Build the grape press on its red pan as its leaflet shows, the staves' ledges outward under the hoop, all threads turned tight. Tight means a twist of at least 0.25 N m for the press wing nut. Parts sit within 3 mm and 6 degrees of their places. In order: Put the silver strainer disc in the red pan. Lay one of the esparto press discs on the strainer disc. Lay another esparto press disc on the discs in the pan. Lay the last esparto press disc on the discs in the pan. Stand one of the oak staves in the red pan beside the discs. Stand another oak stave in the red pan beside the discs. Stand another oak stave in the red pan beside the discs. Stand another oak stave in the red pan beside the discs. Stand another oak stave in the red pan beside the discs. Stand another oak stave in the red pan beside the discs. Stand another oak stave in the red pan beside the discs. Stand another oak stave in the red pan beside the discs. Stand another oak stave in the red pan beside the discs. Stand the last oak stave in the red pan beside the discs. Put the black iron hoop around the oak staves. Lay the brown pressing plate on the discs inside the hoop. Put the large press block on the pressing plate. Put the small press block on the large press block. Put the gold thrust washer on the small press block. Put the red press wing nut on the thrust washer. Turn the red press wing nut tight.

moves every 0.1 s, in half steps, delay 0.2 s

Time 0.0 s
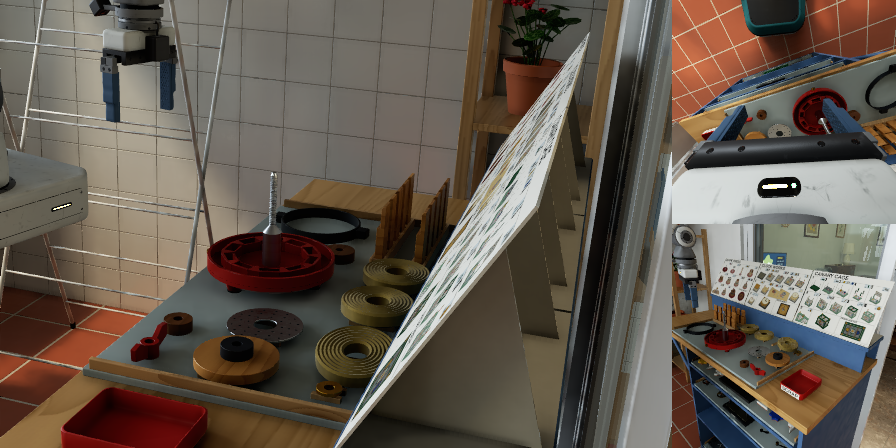C520 R428588590499600500551500586110e351491624

hold
B503500501
B511500503
B521500507
B530500512
B538501517
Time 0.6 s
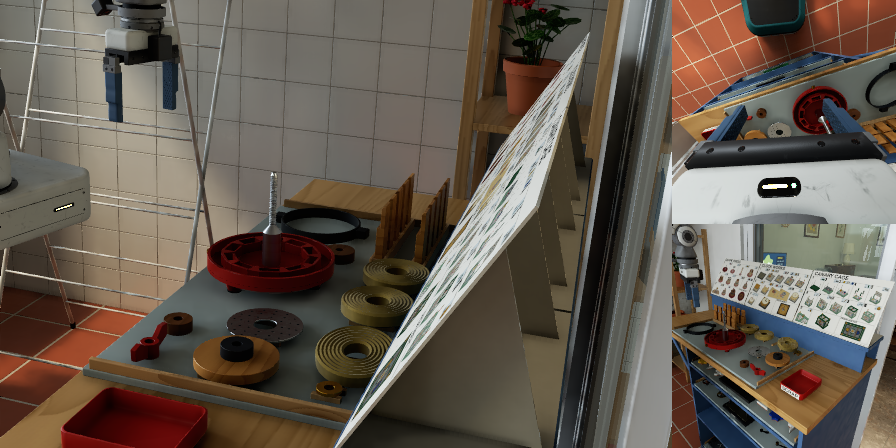C520 R432588588500600500551500586110e354491622

B544501521
B547501522
B547501523
B544502522
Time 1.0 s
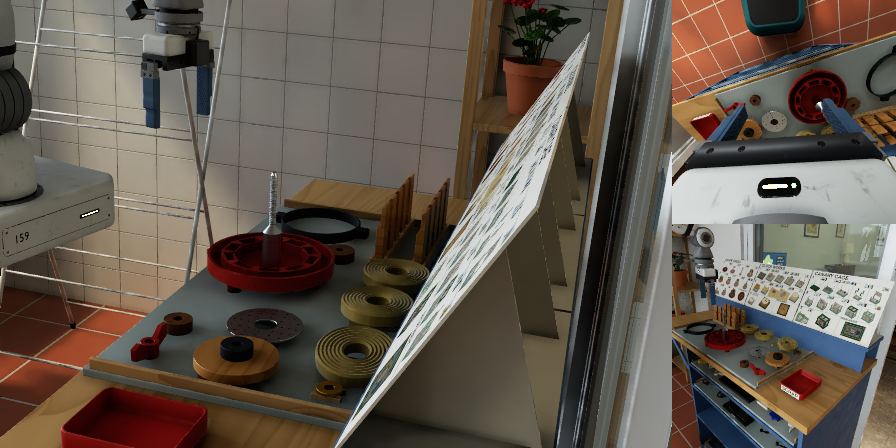C520 R448588583499600500548500588110e370491614

B538502520
B530502516
B520503509
hold
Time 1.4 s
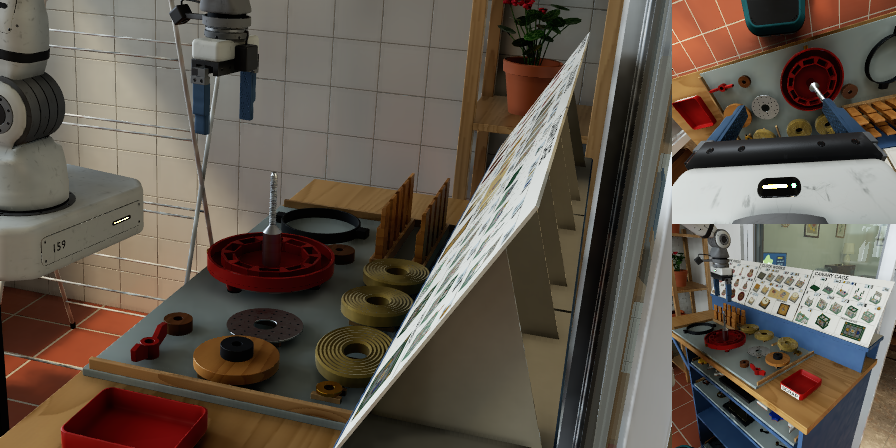C520 R464588580499600500544500590110e384491607

hold
hold
hold
hold
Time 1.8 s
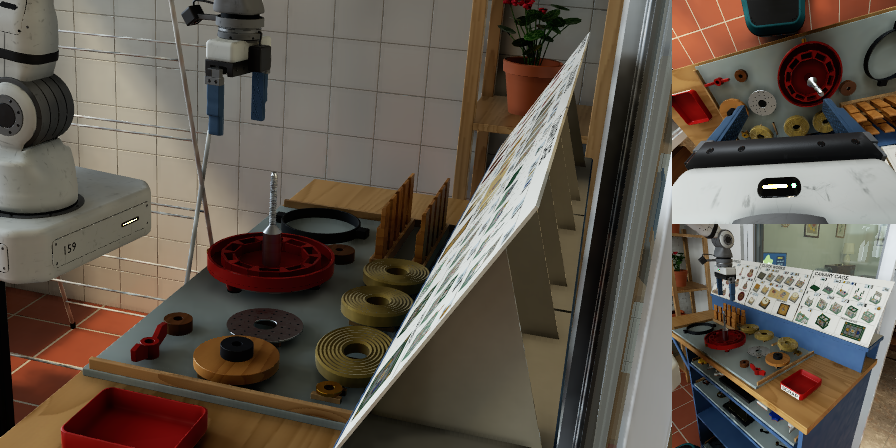C520 R466588580499600500543500590110e386491606

hold
hold
hold
hold
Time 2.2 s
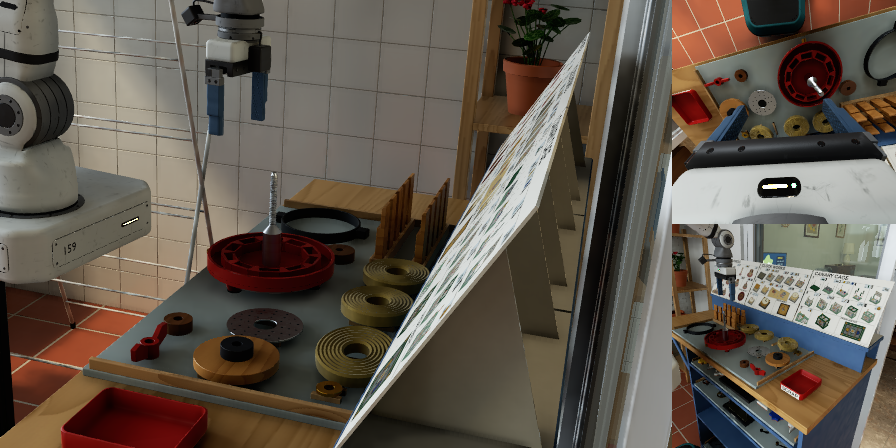C520 R466588579499600500543500590110e386491606

R502506496498496501500 B500500500
R507516490500490503500
R516532478499480506500
R523548468496472508500
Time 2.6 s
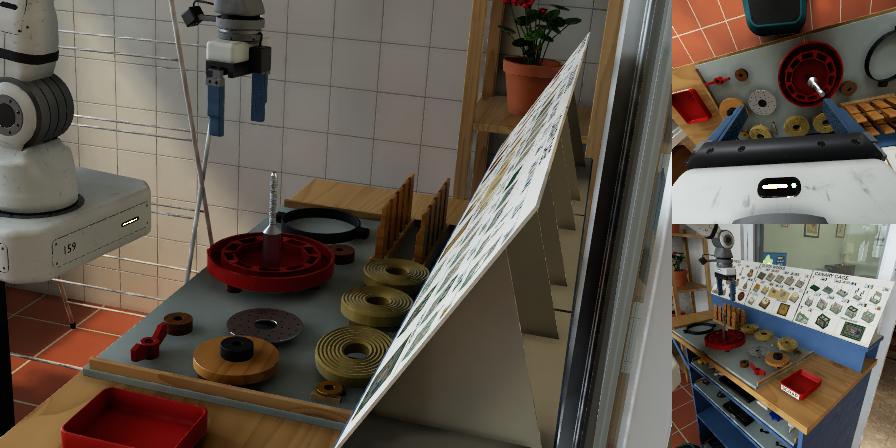C520 R467589578498600500540501592110e388491605

R531566454496462511500
R539580446495452514500
R543590438496446515500
R545596436498442517500
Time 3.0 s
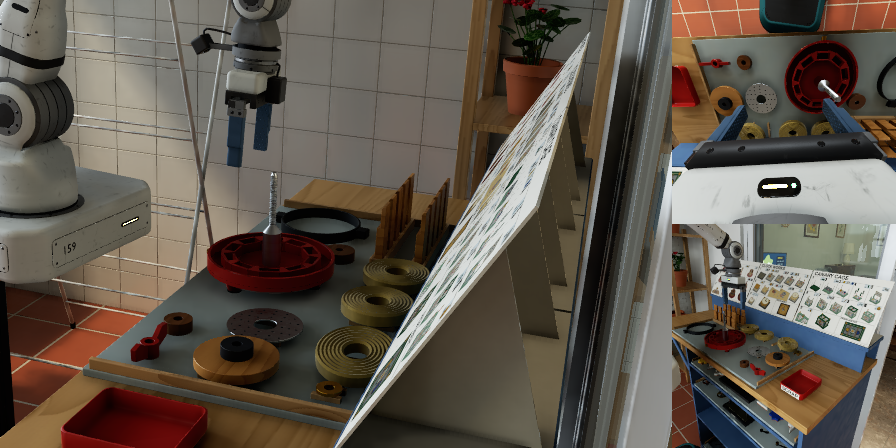C520 R473602570491600497514505599110e404495599

R543598438499442518500
R544600439499446518500
R538602447499452516500
R532602456502460513500
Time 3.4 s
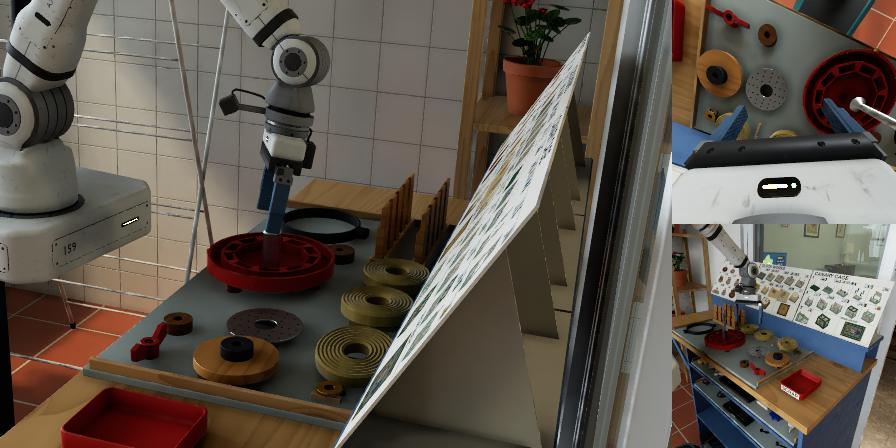C520 R482622557480598491473504596110e427505589

R520592470502474509500
R512578483501486504500
R505554494498494501500
R502532499
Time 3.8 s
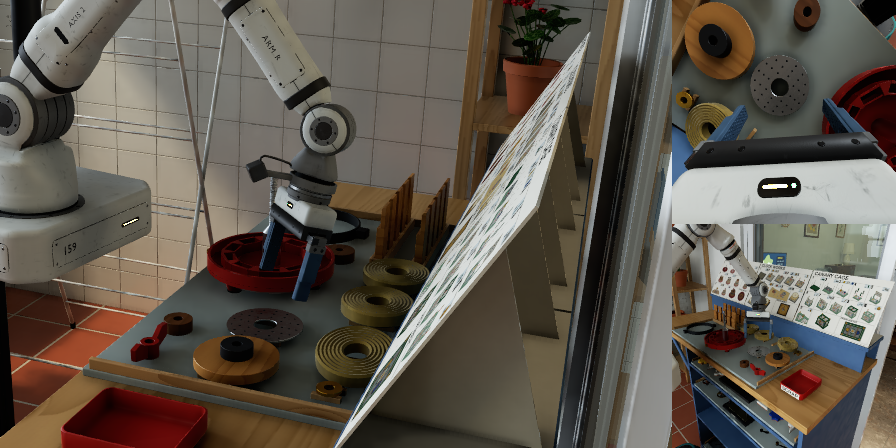C520 R487642550475596488454499589110e442518582

R500514500
hold
hold
hold
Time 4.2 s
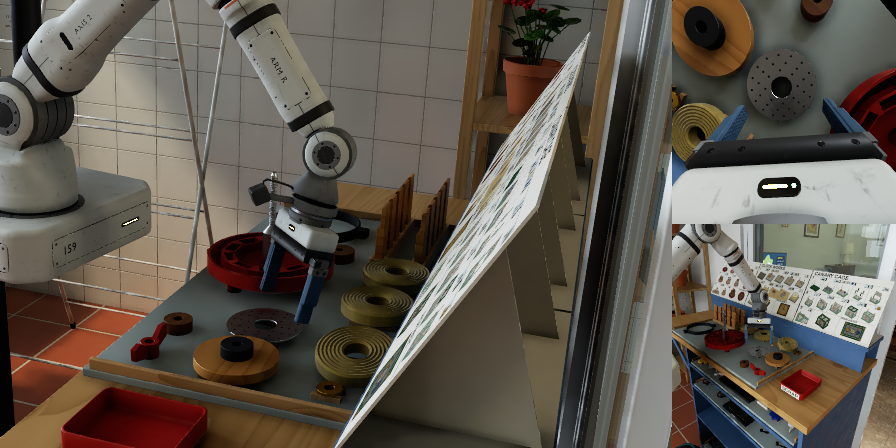C520 R487646550475596487453500588110e445520581

hold
R500508500
R500518497
R500528497
R500530497
R496524498
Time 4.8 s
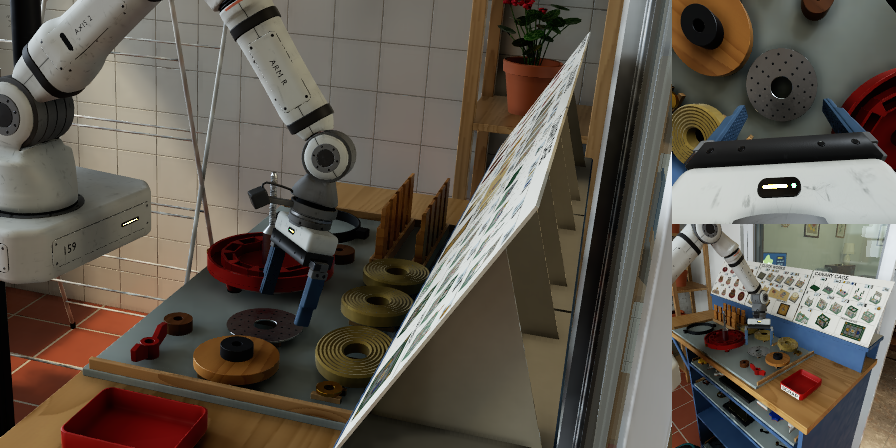C520 R487649549476596487453500588110e446522580

R492514496
R485506494
R484502492
R487500492
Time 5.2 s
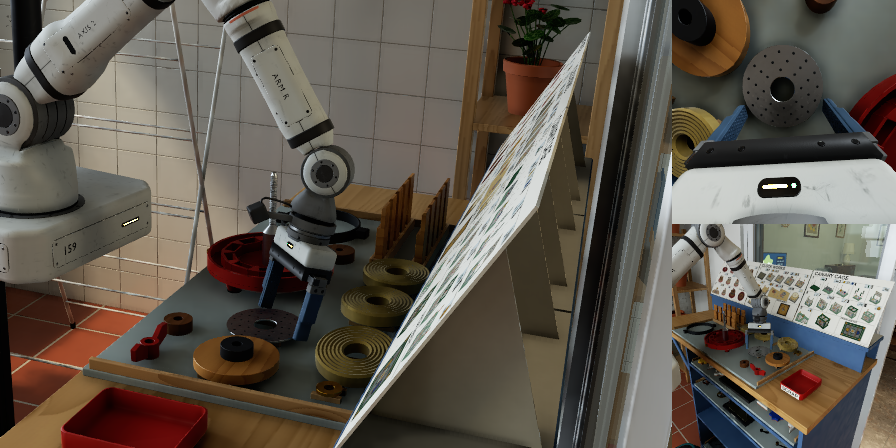C520 R486653549475596487453500588110e447524579

R491498494
hold
hold
R497500500500498500486
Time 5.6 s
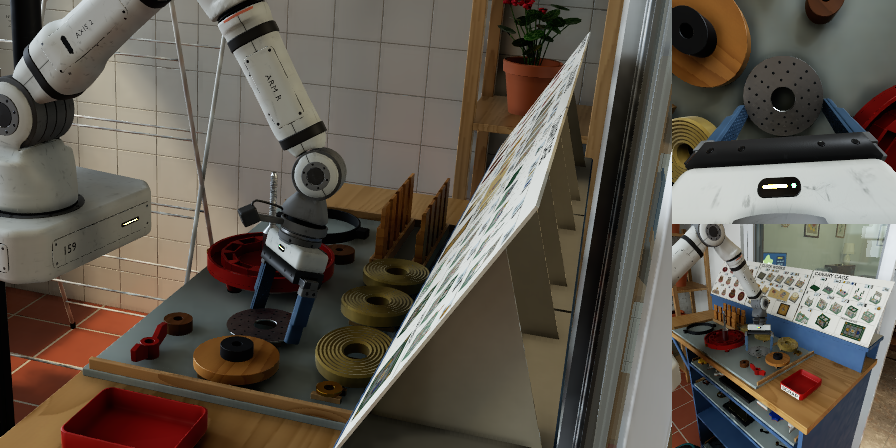C520 R484653547476596487453500588110e446523578

hold
R499500498500500500500
hold
hold
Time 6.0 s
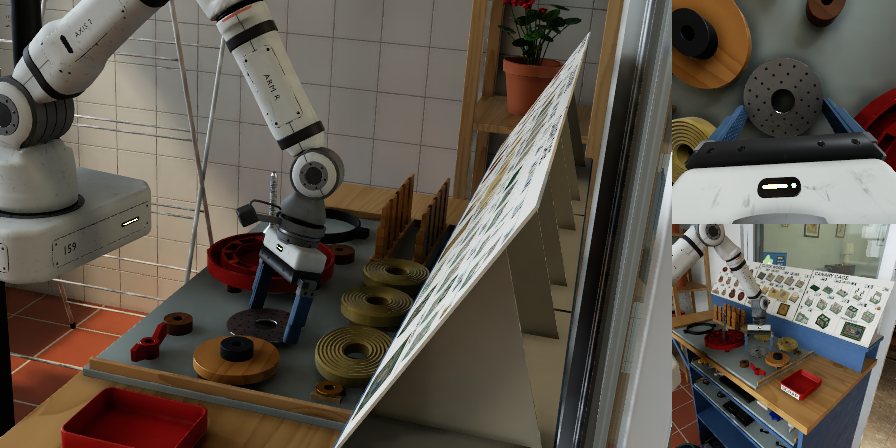C520 R483653547476596487453500588108e446523578

hold
R500490500
R498478501
R500456503
R499438508
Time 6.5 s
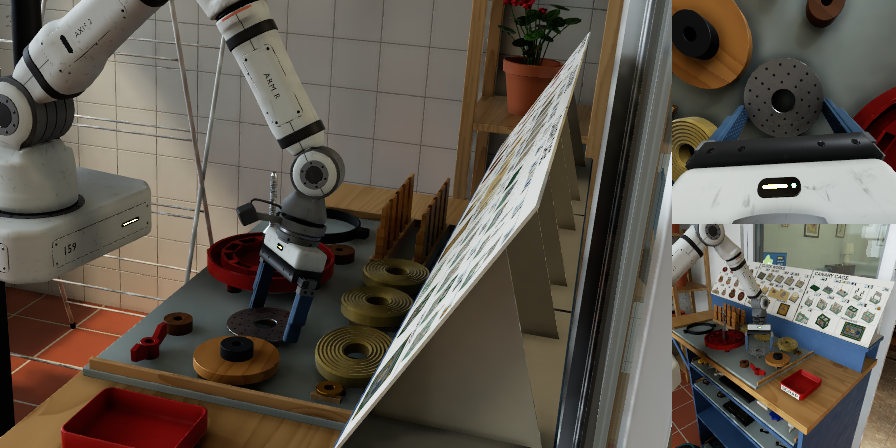C520 R483651547476596487453500588108e445522579

R500416523
R498402541
R497394560
R497396572
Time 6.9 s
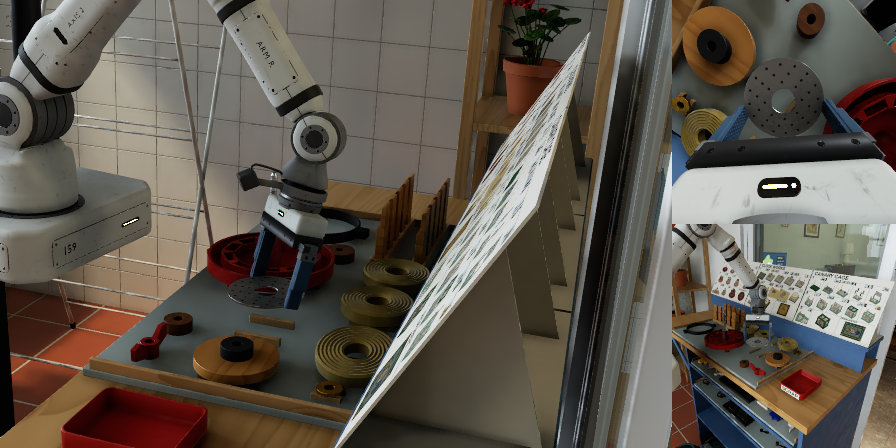C520 R483635552476596487453500588108e437513585

R497400582
R497402590500500503500
R498406594
R498412594
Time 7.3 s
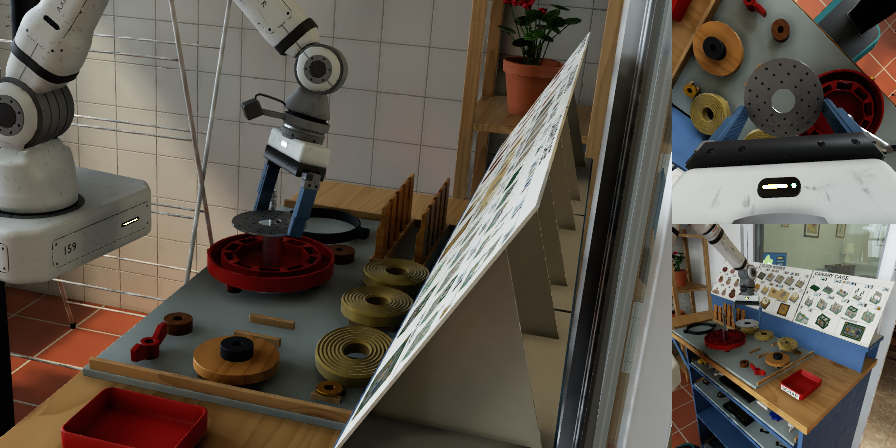C520 R483617566476596487453500588108e428505593

R497424592
R496440588
R498466577
R500492563
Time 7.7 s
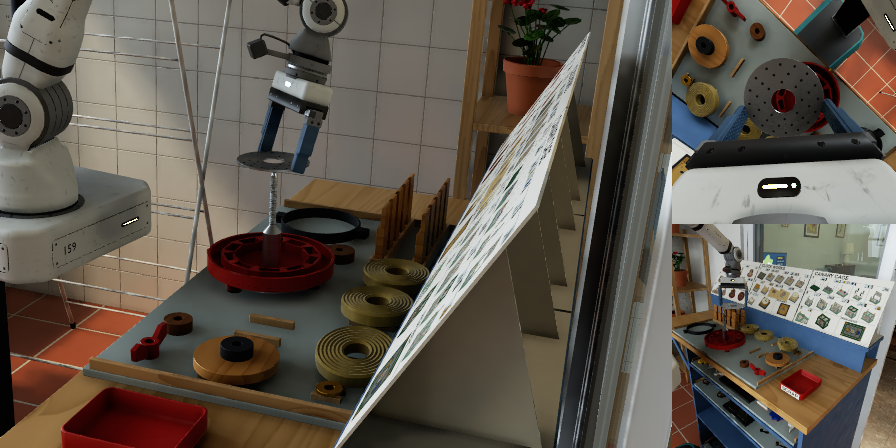C520 R482599587475596486452501588108e416498604

R500522543
R500540527
R500540513
R501526504
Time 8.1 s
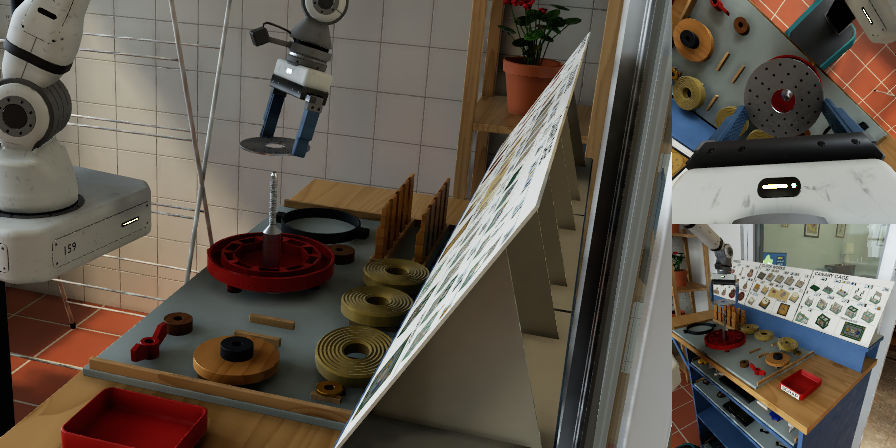C520 R482601597475596486453500588108e417498607

R500512500
hold
hold
hold
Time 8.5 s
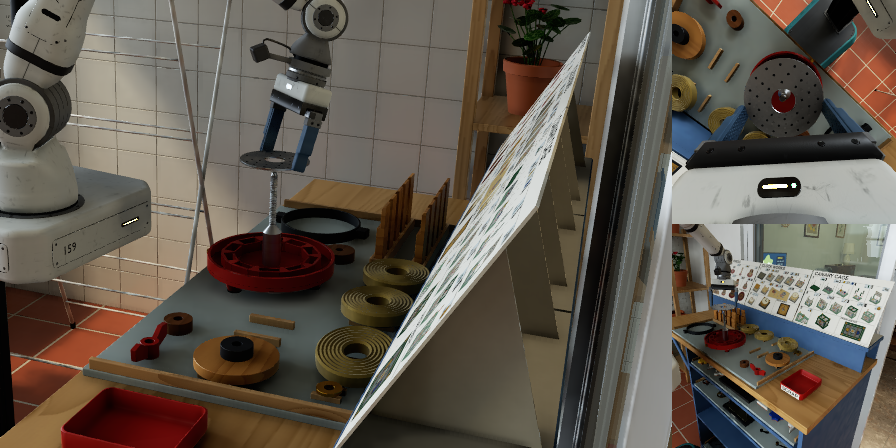C520 R482605597475596486453500588108e418499607

hold
R499510498
R500524497
R500546497
R500566497
R499580498
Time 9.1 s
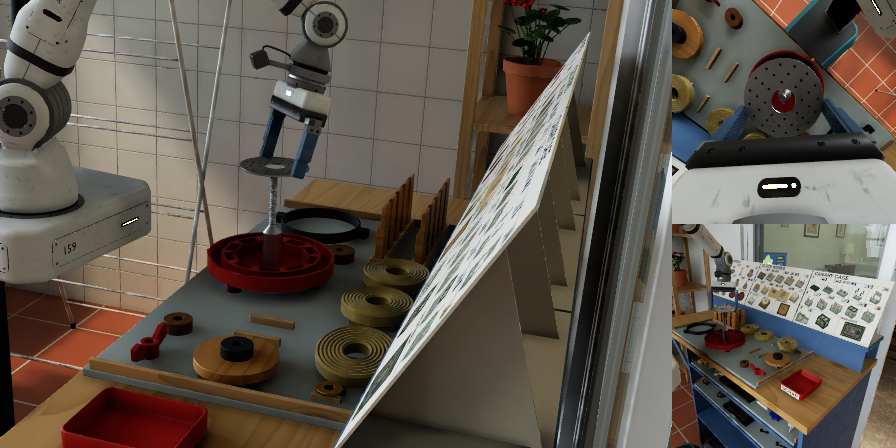C520 R482609597475596486453500588108e420499607

R500580500
R498568501
R498556501
R500546500
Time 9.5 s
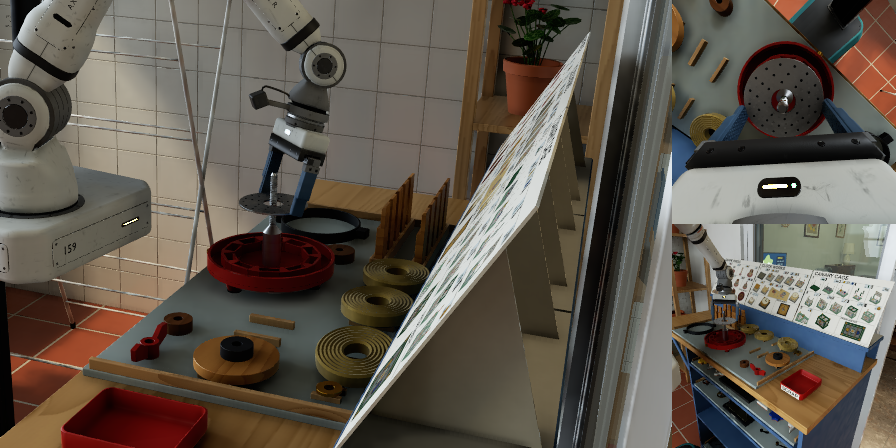C520 R482625597475596486453500588108e428504607

R500546500
R500544500
R498544501
R500536500
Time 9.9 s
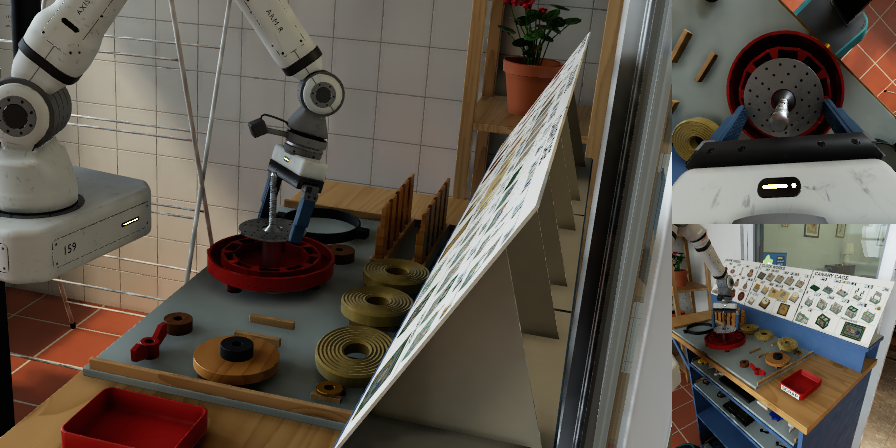C520 R482637597475596486453500588108e437509607

R500526500
R500514500
R498504501500500500510
hold
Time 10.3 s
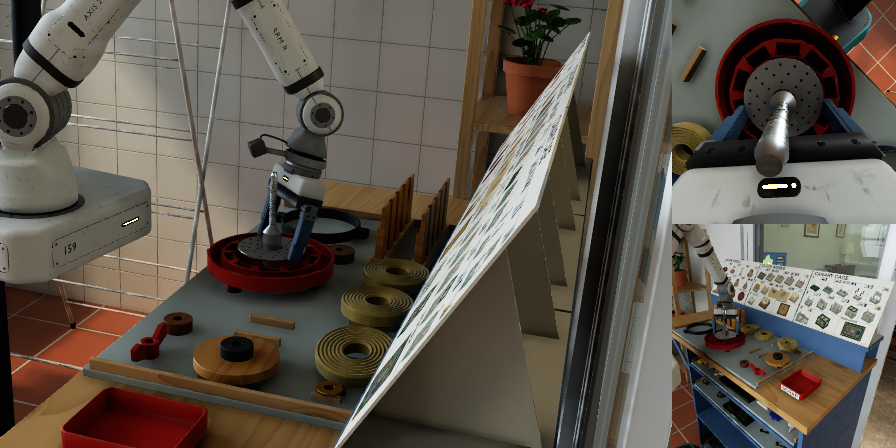C520 R482643597475596486453500588108e441512607

R500498500
hold
hold
hold
hold
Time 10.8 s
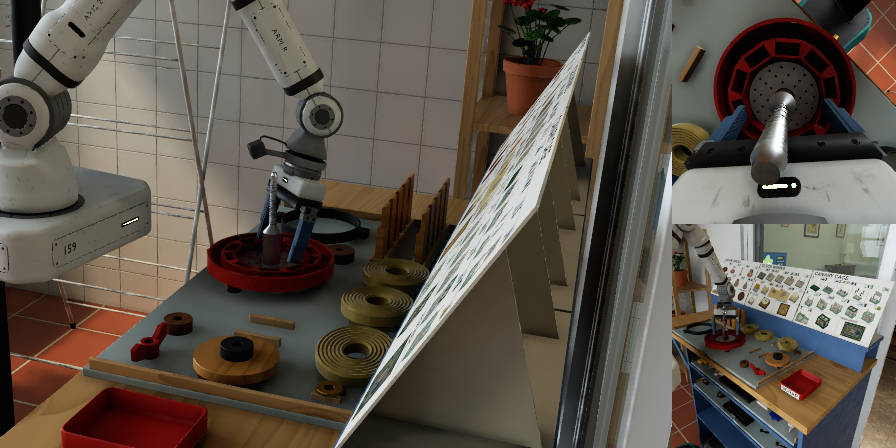C520 R482643597475596486453500588110e441512607

R500488500
R500474500
R500450500
R500430500
R506418495502498499500
R514420489504492499500
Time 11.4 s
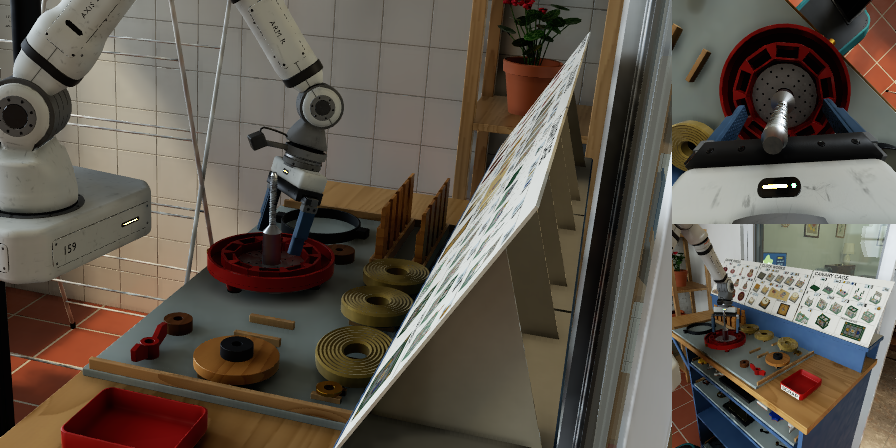C520 R482636597475596486453500588110e435508607

R538438477508480497500
R562460463511468494500
R587488449516458491500
R601510441519450488500
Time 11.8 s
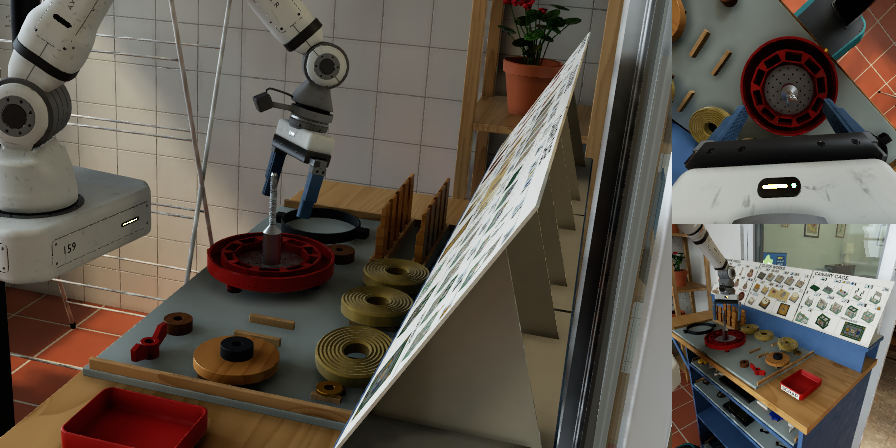C520 R487621593478597488444498583110e430505605

R609524435518444487500
R609534435515442484500
R601546441512448483500
R587558449509456486500
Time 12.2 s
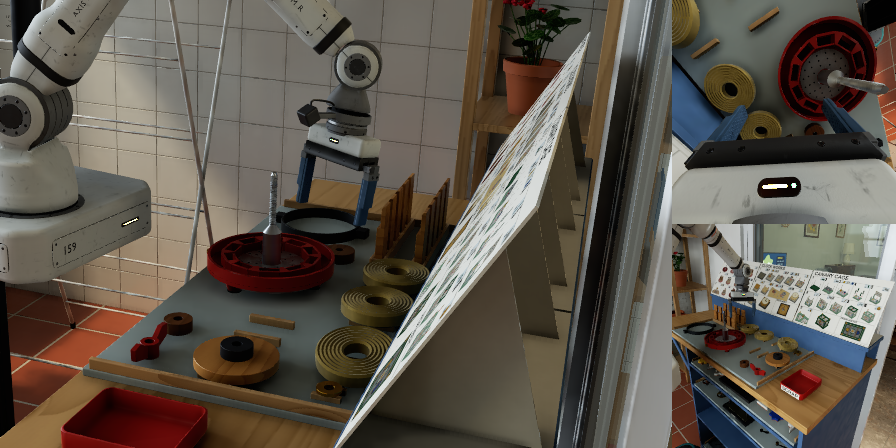C520 R506622583488599494421494561110e438510599

R561568464504468489500
R536568481502482493500
R514554492501492494500
R503536498500498497500
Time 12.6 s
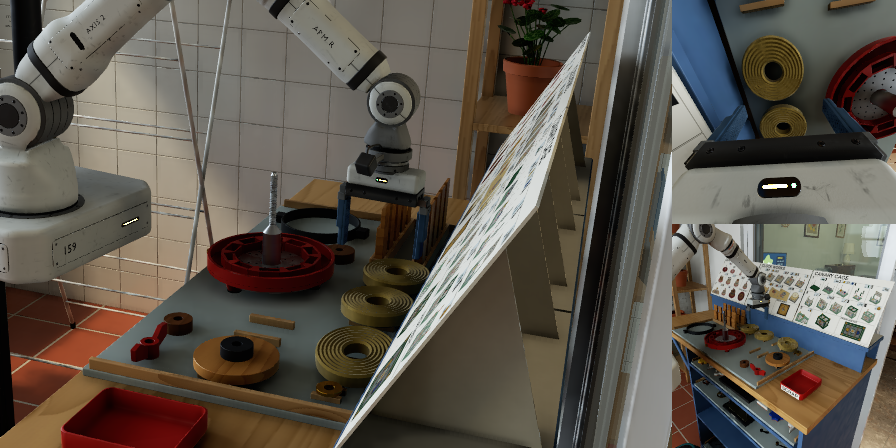C520 R524636572498600500405499531110e452524590

R500518500
hold
hold
hold
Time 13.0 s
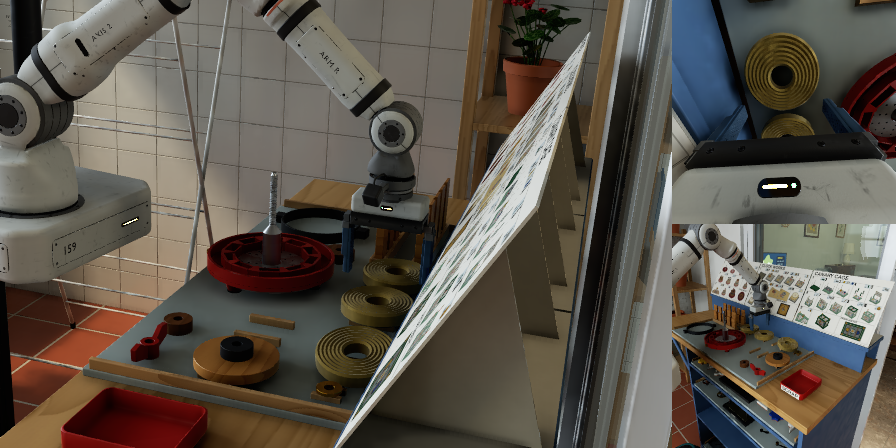C520 R525642571500600500404500529110e454527590

hold
R498508501
R500516500
R500526500
R499530498
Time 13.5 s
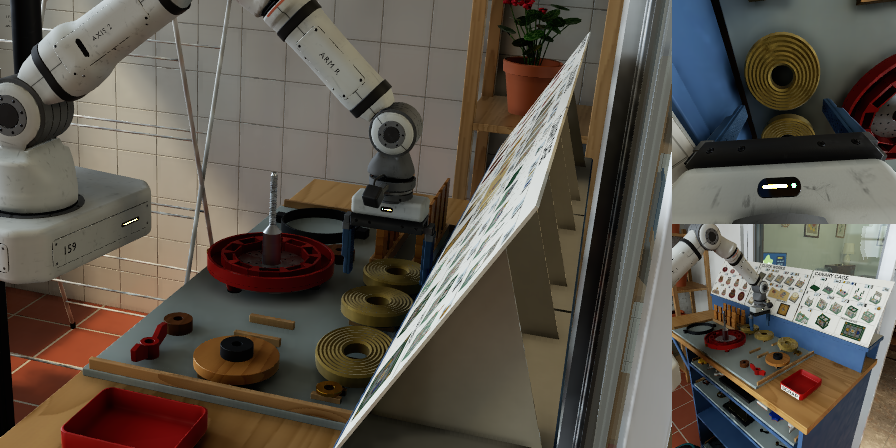C520 R525643571500600500404500529110e454527590

R498530497
R499524496
R498514491
R496506488
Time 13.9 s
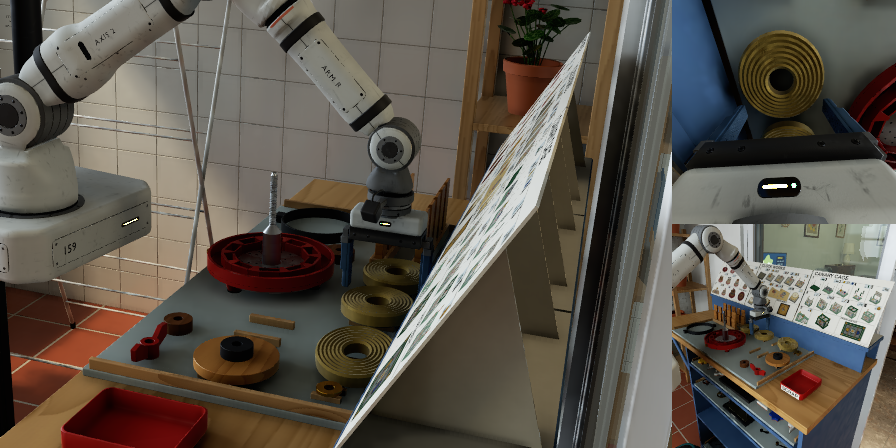C520 R525648571500600500404500529110e456530589

R495500486
R496500488
hold
hold
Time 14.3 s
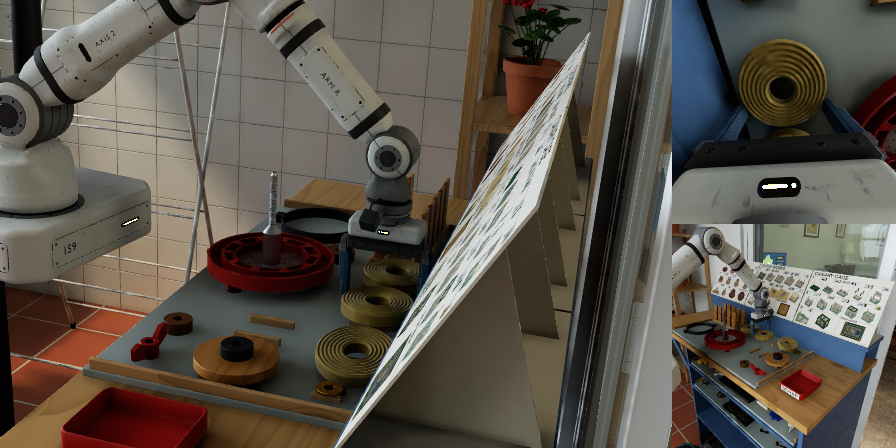C520 R524650568500600500404500529110e457531587

R500498500500500500482
hold
hold
R499500498
hold
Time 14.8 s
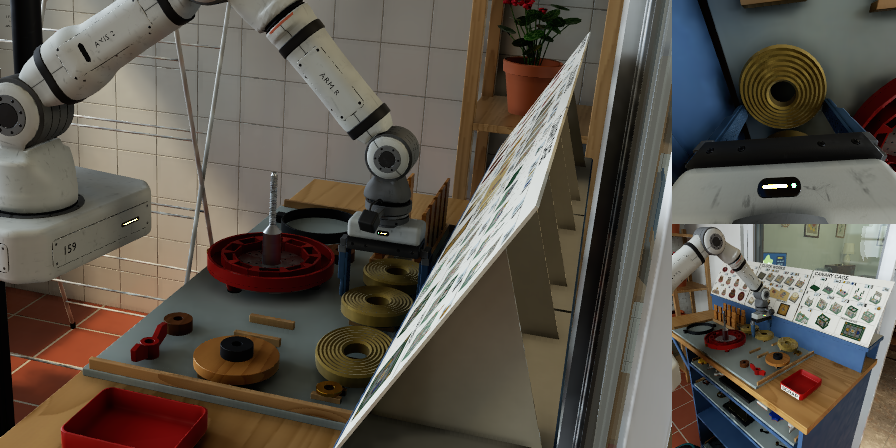C520 R524650568500600500404500529106e457531587

hold
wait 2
R498490501
R498478501
R492456506
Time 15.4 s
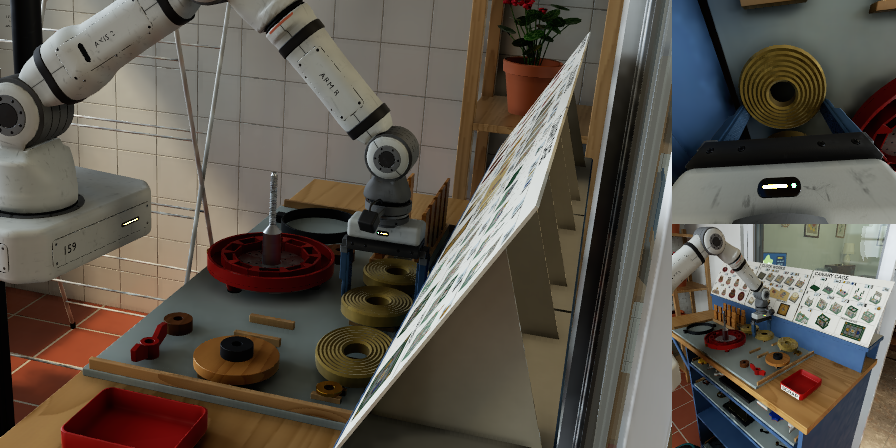C520 R524650568500600500404500529104e456531587

R482438513497500500500
R466420525496500501500
R452410539494500502500
R439404549494500502500
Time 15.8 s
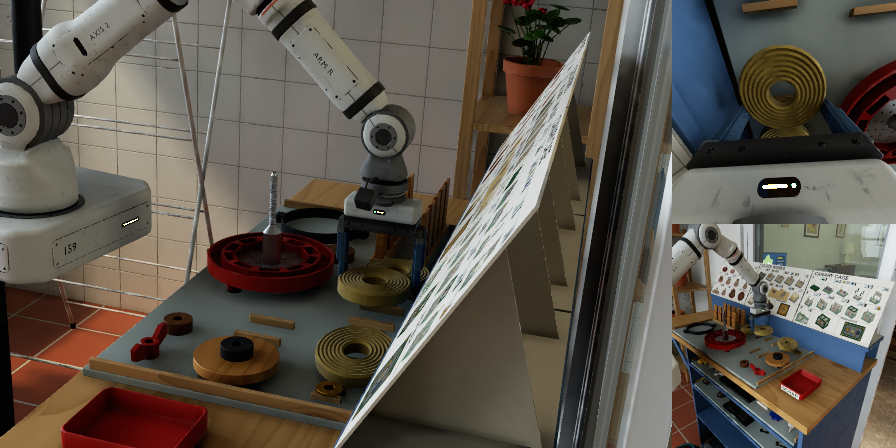C520 R521638570500600499404500529104e450522590

R432402553495500504500
R428400554495500504500
R428400554492500503500
R428402557492500503500
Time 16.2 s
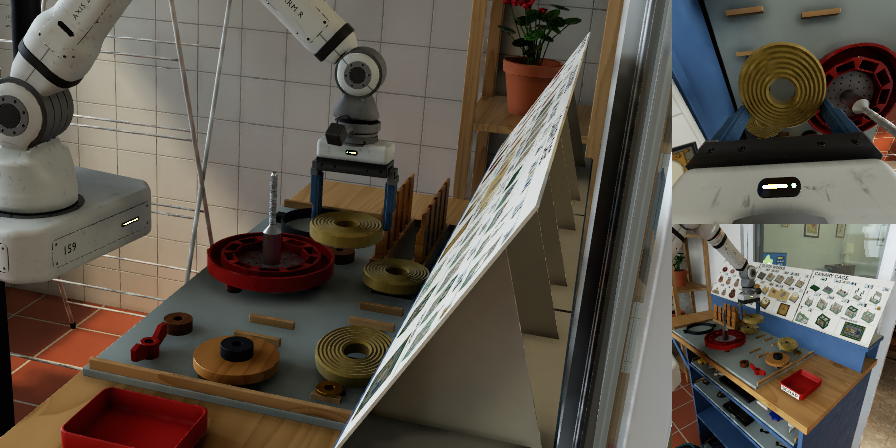C520 R507618581499600495404500530103e433507598

R426406558492500503500
R428420554495498504500
R433436551495498504500
R444462545495500504500
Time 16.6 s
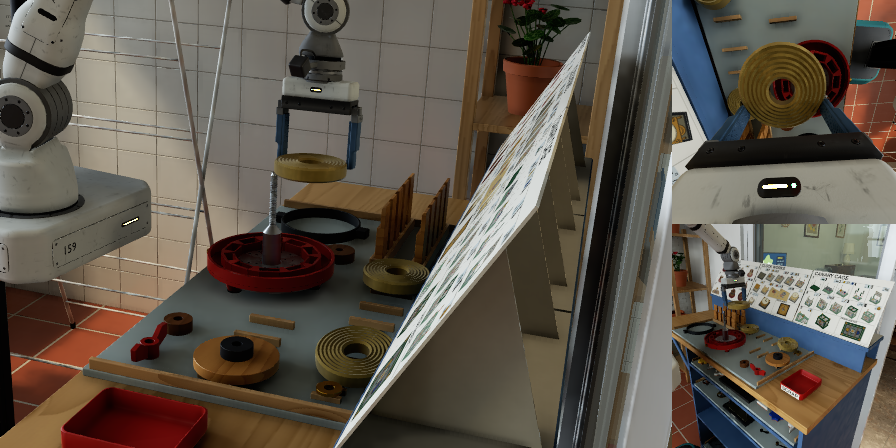C520 R492600593497599489404501529102e413497606

R453490538494500502500
R468520527
R481540514
R492540506
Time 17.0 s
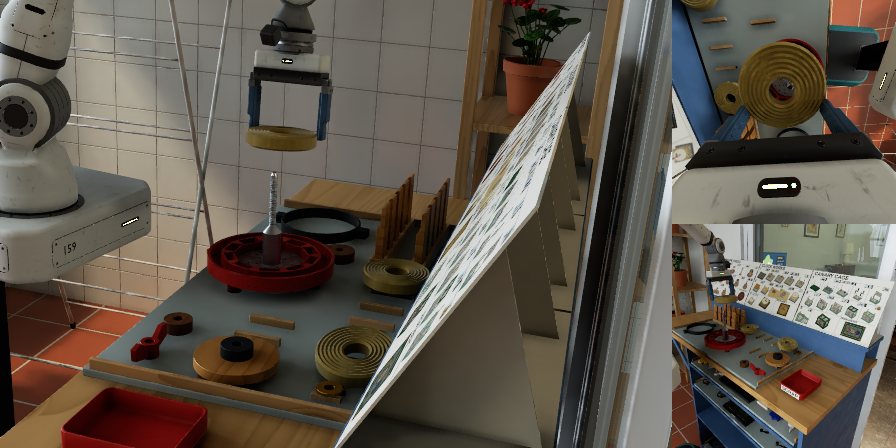C520 R482597600496599486404501529102e403494608

R497528502
R498512501
hold
hold
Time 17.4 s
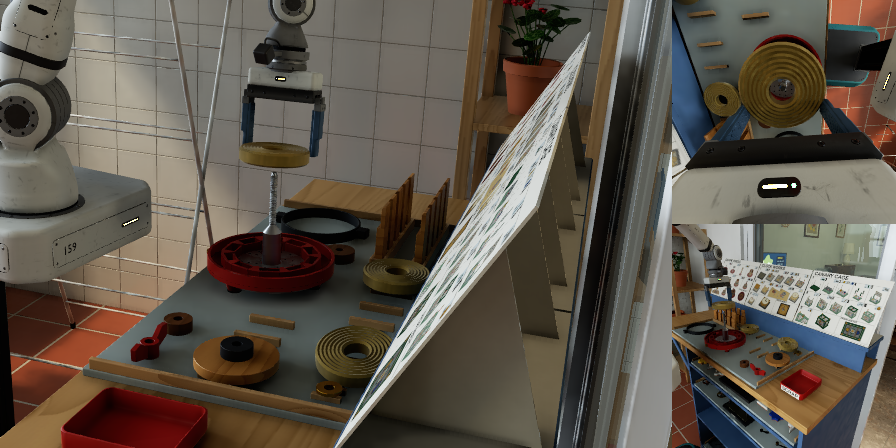C520 R481603601496599486404500529102e405494609

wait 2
R501508502
R502520503503502500500
R504542505
R504560502502500499500
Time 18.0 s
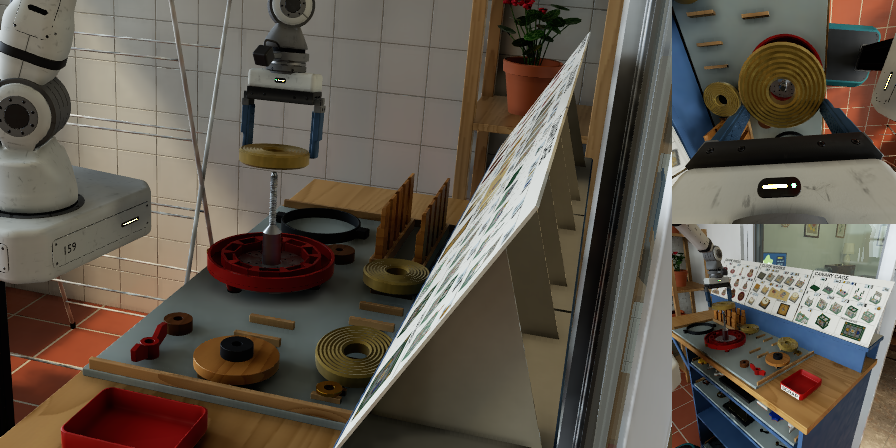C520 R481604601496599486404500529102e407495609

R501576502
R500578500502500499500
R500568500
R500556500500500500500
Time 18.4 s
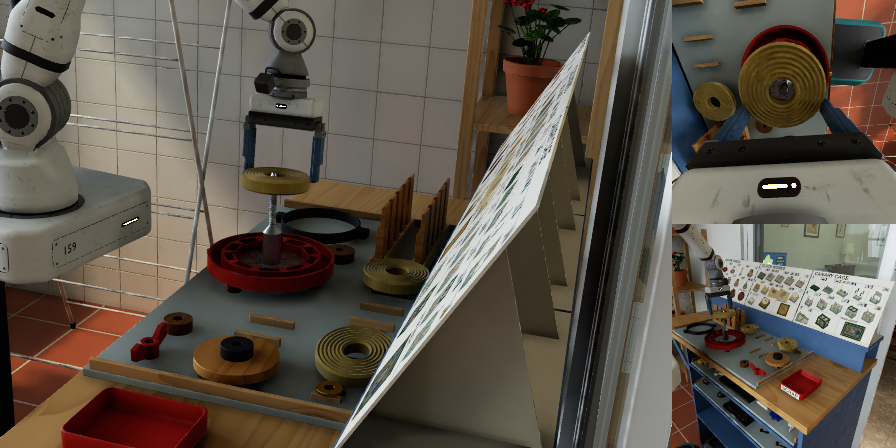C520 R482616602496599488404500529102e413497609

R498546501
R500542500
R500542500
R499544498
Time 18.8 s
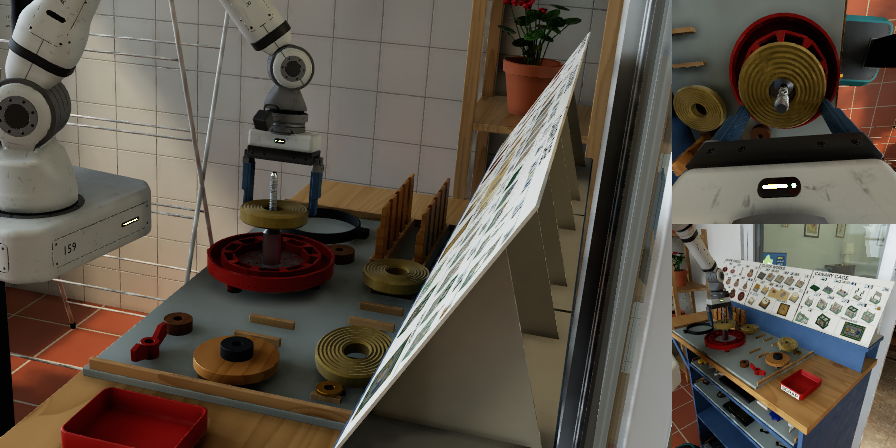C520 R482629602496599488404500529102e422501609

R500542500
R500540500
R501534502
R501524502
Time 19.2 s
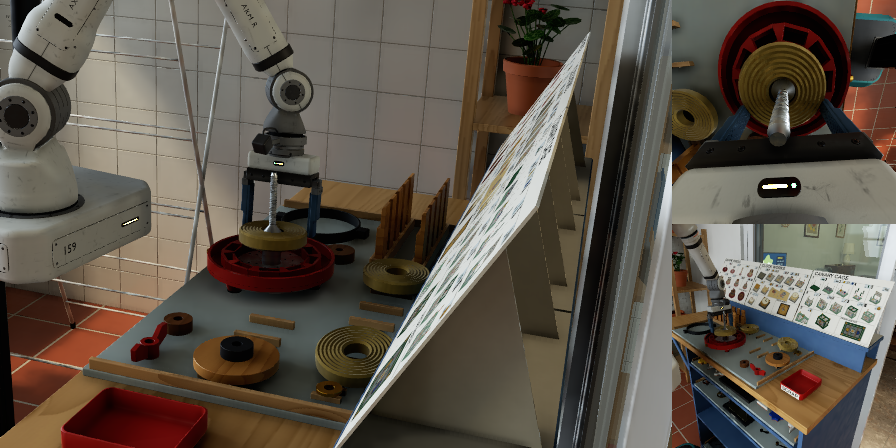C520 R482638602496599488404500529102e429504609

R500512500
R500504500500500500510
hold
hold
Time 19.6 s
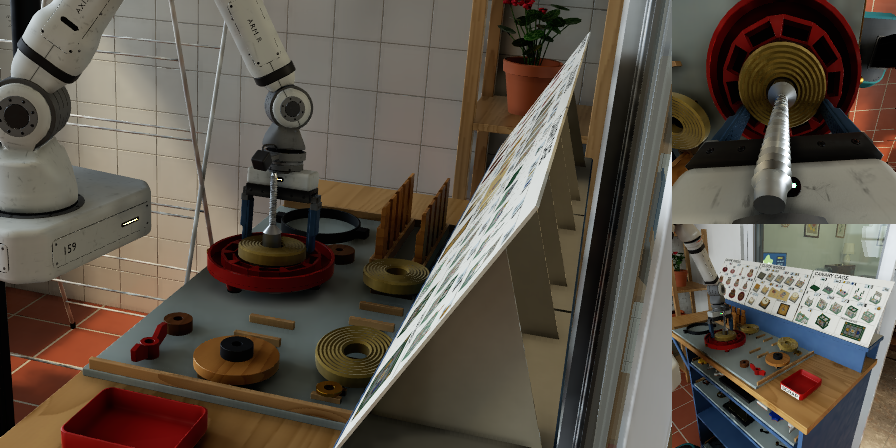C520 R482644602496599488404500529102e434507609

hold
hold
hold
R500488500
R500472500
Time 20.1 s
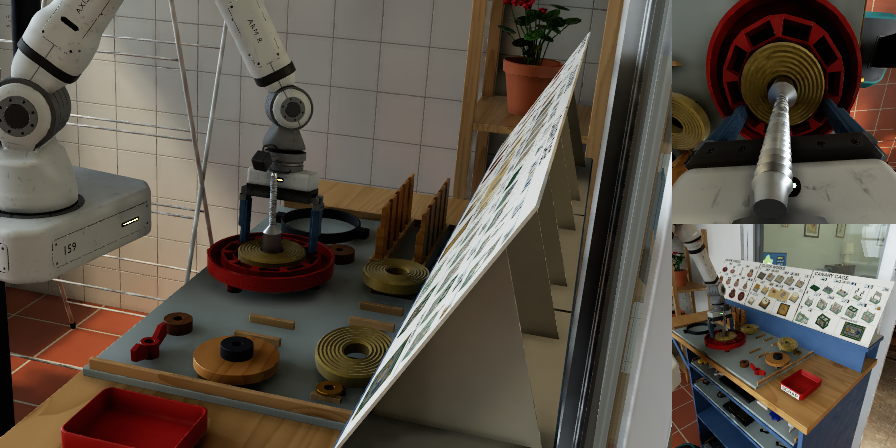C520 R482644602496599488404500530110e434507609

R500448500
R502428499
R503416490502496499500
R506416478503492500500
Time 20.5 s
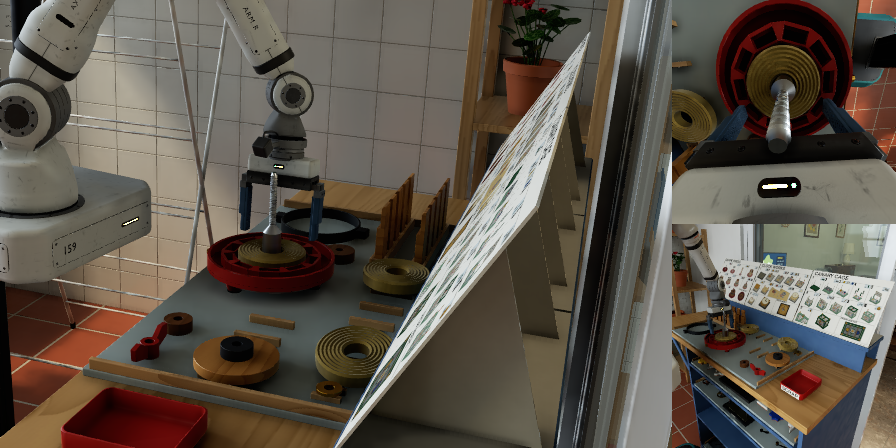C520 R482634602496599488404500530110e426503609

R515432454506486501500
R527454427510478500500
R538482401513470498500
R542502386513466498500
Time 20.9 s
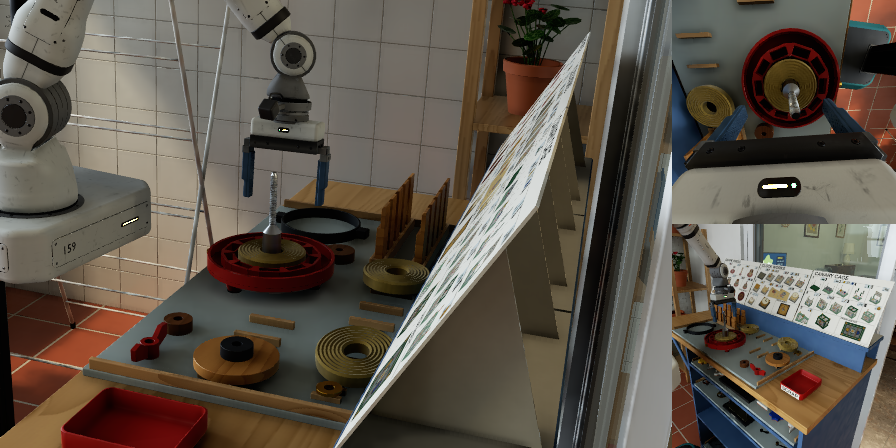C520 R485620593498600492402499520110e418499604

R544514379515464496500
R544518379515464496500
R544518379514464495500
R544518379514462492500
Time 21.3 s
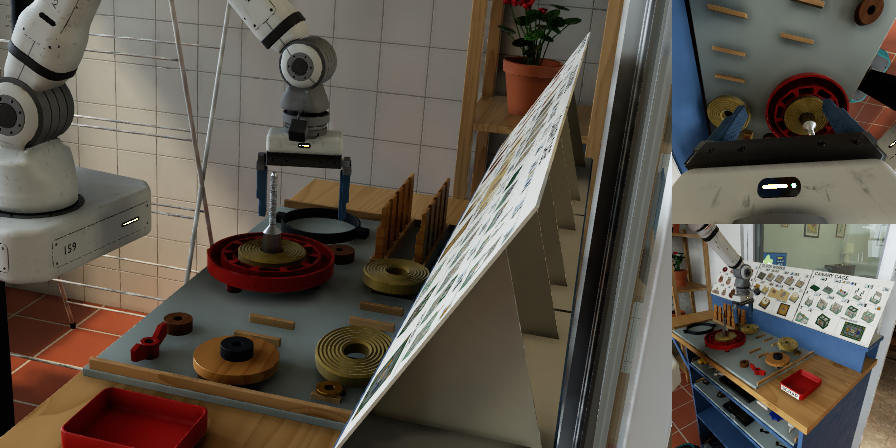C520 R494621569500600504400501495110e426504591

R543520380513462490500
R541524382513464490500
R540534390510466490500
R535548404510470490500
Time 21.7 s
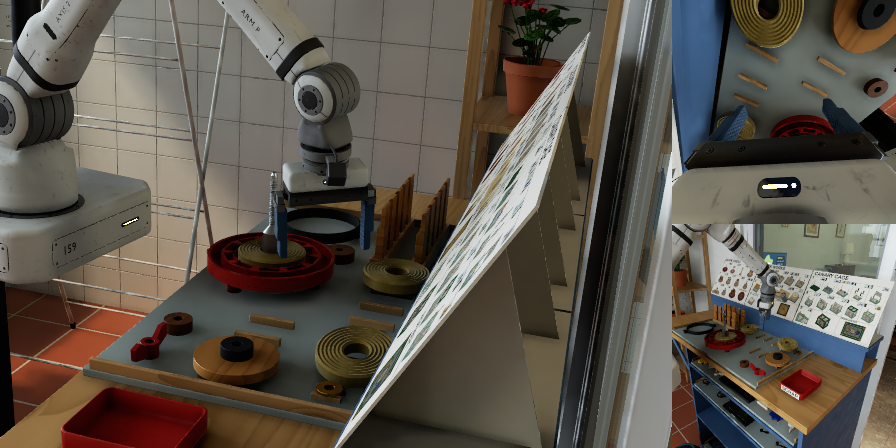C520 R503625544504599515405508469110e435515575

R525560434507480492500
R514566462504490495500
R506552485500496497500
R502534496
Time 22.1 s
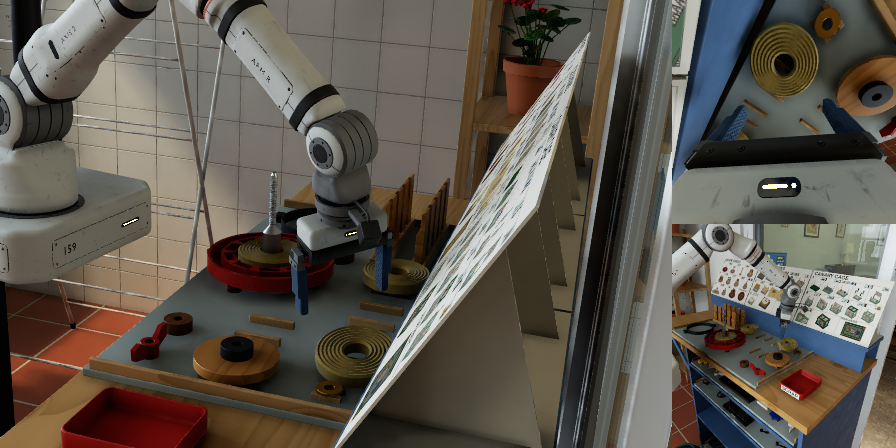C520 R509637528506597522412515455110e443529562

R500516500
hold
hold
hold
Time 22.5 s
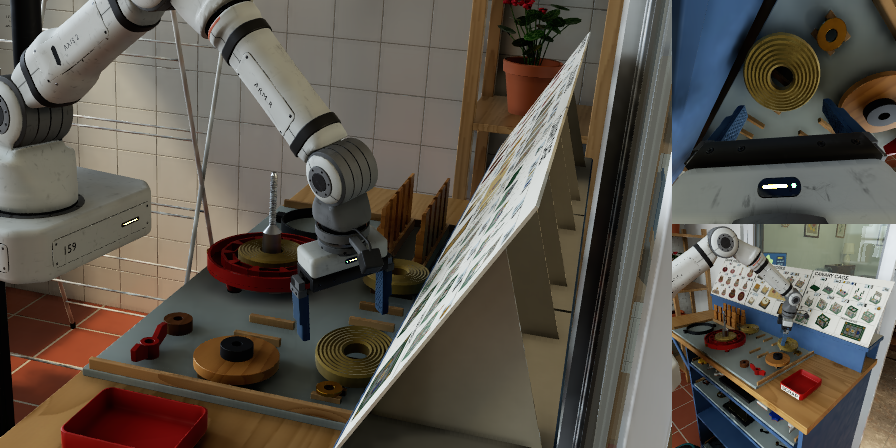C520 R509642528507597522412516455110e444531561

hold
R501508504498500501500
R502516506497500500500
R503526508497500500500
R502530506497500500500
R504530505
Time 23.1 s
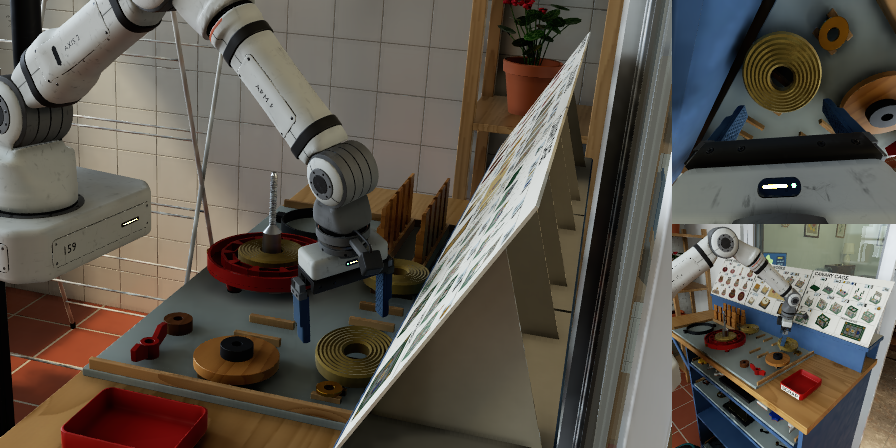C520 R509644529506598520412515455110e445532561

R504524502
R506516495
R506508488
R506502488
